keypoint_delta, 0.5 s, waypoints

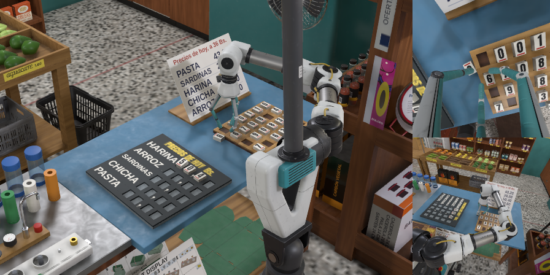R 91 1326 1987, 0 100 -1, 100 0 -6, 42, tips 0 -27 200, 23 14 200, -23 14 200. Base. Camera 1383, 0 57 82, 100 -1 0

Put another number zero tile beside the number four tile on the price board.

R526510565498500480503500522t500500500i500500500m500500500 B500500500
